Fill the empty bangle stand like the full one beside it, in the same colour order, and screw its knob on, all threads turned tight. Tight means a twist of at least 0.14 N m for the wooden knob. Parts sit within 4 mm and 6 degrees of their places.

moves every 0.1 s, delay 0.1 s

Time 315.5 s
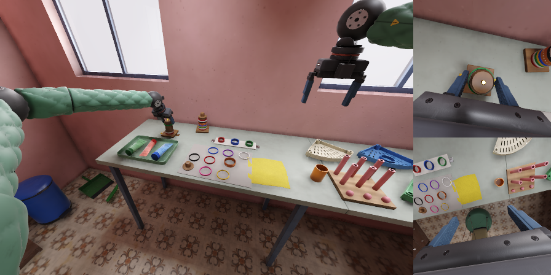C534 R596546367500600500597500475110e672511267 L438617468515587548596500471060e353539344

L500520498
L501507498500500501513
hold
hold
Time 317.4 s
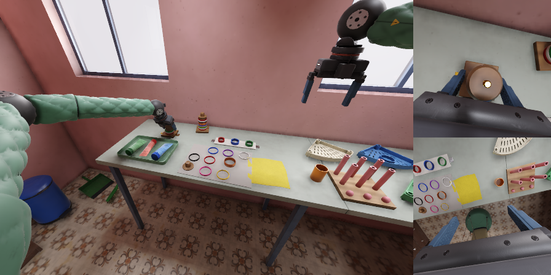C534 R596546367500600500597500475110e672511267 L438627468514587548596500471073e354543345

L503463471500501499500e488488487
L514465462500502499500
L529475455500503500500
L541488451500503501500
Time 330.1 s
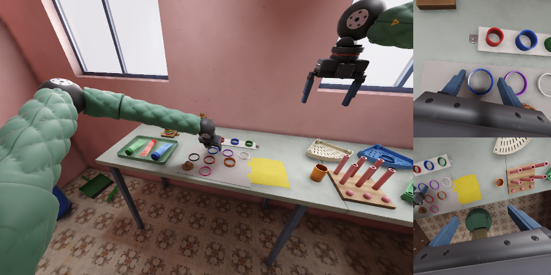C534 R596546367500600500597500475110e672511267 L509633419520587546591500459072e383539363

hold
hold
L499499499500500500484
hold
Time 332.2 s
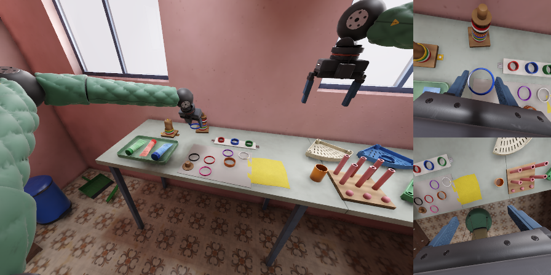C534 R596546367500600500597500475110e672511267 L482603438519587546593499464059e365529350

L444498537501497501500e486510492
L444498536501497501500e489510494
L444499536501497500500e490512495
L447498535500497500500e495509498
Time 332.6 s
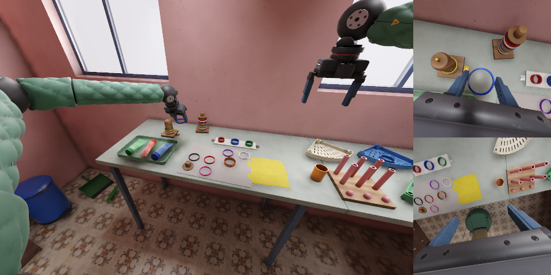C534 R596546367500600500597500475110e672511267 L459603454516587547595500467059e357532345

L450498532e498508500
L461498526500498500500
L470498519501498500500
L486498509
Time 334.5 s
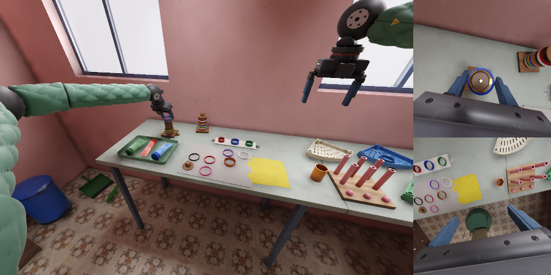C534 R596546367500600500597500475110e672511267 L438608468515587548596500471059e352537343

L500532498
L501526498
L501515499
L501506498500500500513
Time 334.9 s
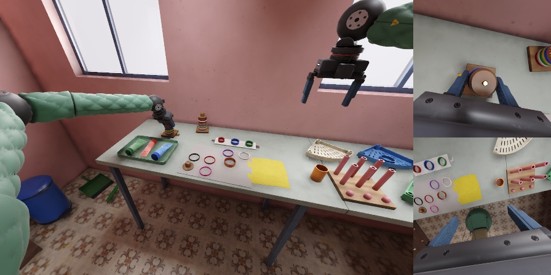C534 R596546367500600500597500475110e672511267 L438622468515587548596500471059e353542344

hold
hold
hold
hold
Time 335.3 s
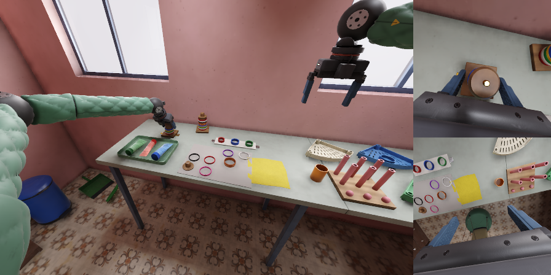C534 R596546367500600500597500475110e672511267 L438624468515587548596500471072e353543344

hold
L498483491e501494500
L498469481e494488493
L506460470
L520464461500502501500
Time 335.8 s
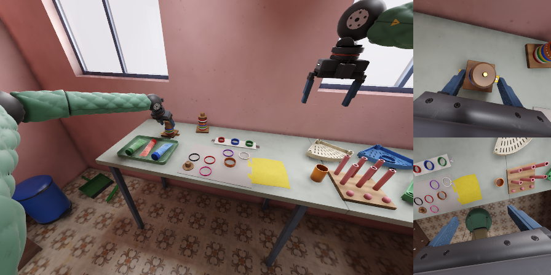C534 R596546367500600500597500475110e672511267 L437616463515587548596500471072e351540341

L539477458500503501500
L553492457499503500500e513491510
L562502457499504500500e520493517
L563503456500504500500e523493519
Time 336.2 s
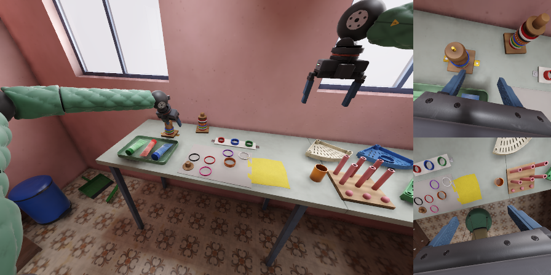C533 R596546367500600500597500475110e672511268 L454609447516587547594500467072e349536339

L562502456500504500500e526494521
L562502456500504500500e529495523
L561501457500504500500e533496525
L561503457499504500500e537494526
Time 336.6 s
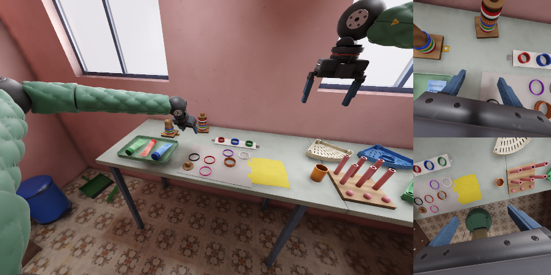C534 R596546367500600500597500475110e672511267 L479610429519586547592500462072e357533346

L561503457499504500500e541494527
L562503457500504500500e546495528
L562503457500504500500e549496528
L560505458500504499500e549498526
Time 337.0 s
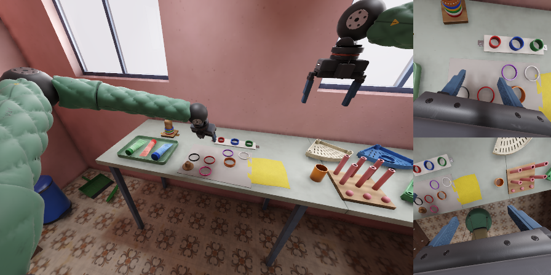C534 R596546367500600500597500475110e672511267 L504612411521587545590501457072e372530355

L554509461500504499500
L548514464500503500500
L536519473500502500500
L522521484500502500500
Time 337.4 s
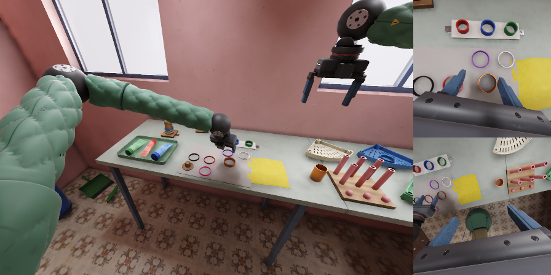C534 R596546367500600500597500475110e671511267 L526617396523587544588501453072e391529365

L509515492
hold
hold
hold
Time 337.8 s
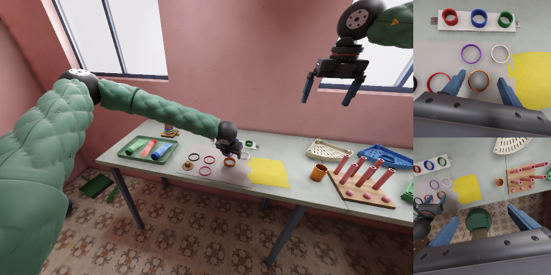C534 R596546367500600500597500475110e671511267 L530622393524587544588501452072e397533368

hold
hold
L498500500
L497500500
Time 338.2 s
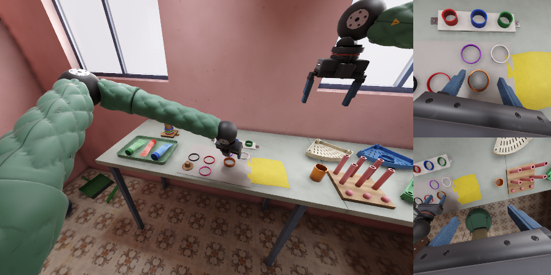C534 R596546367500600500597500475110e671511267 L530622393524587544588500452072e397533368

hold
hold
hold
L499509500
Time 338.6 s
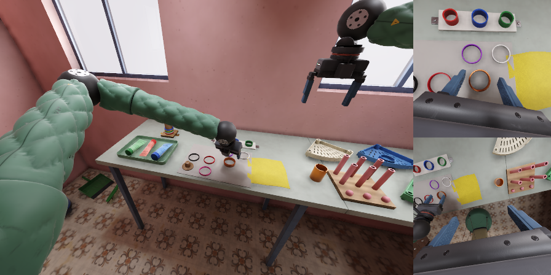C534 R596546367500600500597500475110e672511267 L530623393524587544588500452072e397533368

L499520500e507514505
L499525500e506515505
L499521500
L498514499
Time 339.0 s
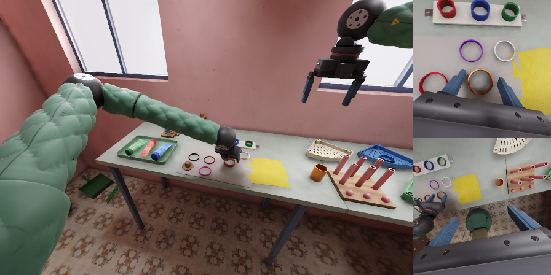C534 R596546367500600500597500475110e671511267 L530630394524587544588500452072e398536369

L499506499
hold
hold
L499498500500500499484
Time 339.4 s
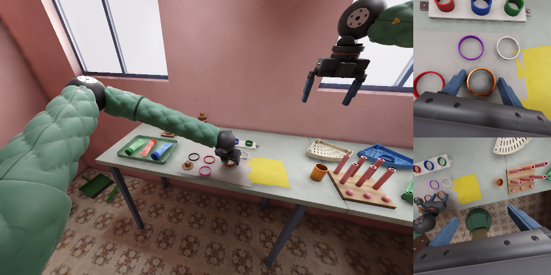C534 R596546367500600500597500475110e671511267 L530633394524587544588500452072e399538370

hold
hold
hold
hold
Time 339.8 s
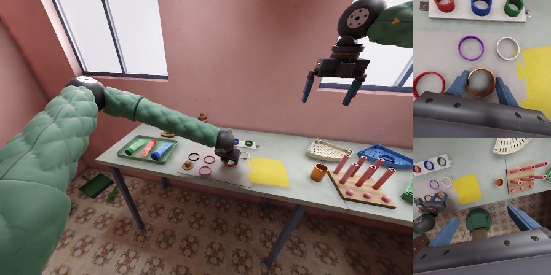C534 R596546367500600500597500475110e671511267 L530633394524587544588500452060e398539369

hold
L499484499
L498467500
L493450504
L486446508500499501500e484471489
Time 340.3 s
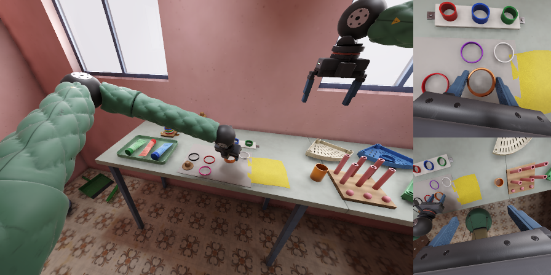C534 R596546367500600500597500475110e671511267 L529625394524587544588500452060e397535368

L475447518500498500500
L465457527500497500500
L454470536500497500500
L449481540500497500500e465501483
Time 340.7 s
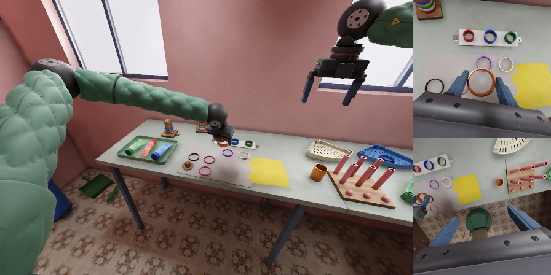C533 R596546367500600500597500475110e671511268 L518606403523587544589500454060e386525362

L446490542500497500500e465506483
L445495542500496500500e468509484
L445498542500496500500e472512486
L446498542501496500500e476510487
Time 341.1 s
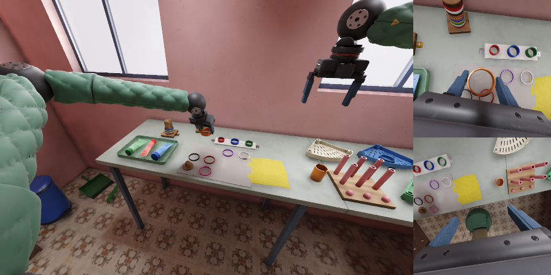C534 R596546367500600500597500475110e672511267 L497603420521587545591500458060e371526354

L446498542501497500500e480512489
L445499542500497500500e482513490
L446498542500496500500e486511492
L446499542501496500500e490508494
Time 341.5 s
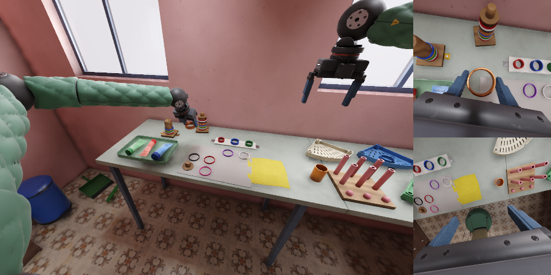C534 R596546367500600500597500475110e672511267 L475603438519587546593499462060e359531347

L446498542501496501500
L448497541501497501500
L447497541500496500500e498510501
L451498538e501508503
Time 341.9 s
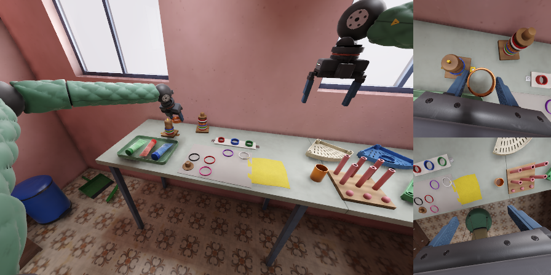C534 R596546367500600500597500475110e672511267 L453603456516587547594500467060e354534343

L461498531501497500500e504506505
L472498521e506504506
L486497511e507501506
L495497503e507503507
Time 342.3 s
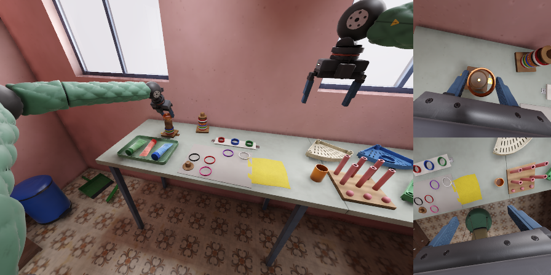C534 R596546367500600500597500475110e672511267 L438603468515587548596500470060e352536342

hold
L501498498
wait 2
L502497498
L503497497
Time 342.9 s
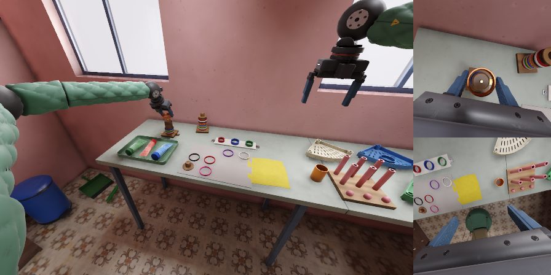C534 R596546367500600500597500475110e672511267 L437603469515586548596500470060e352536342

hold
hold
hold
L500509499
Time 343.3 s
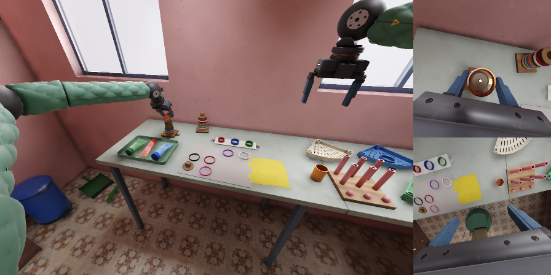C534 R596546367500600500597500475110e672511267 L438603468515586548596500470060e352536342

L500521499
L500530499
L500531499e510511511
L500528499
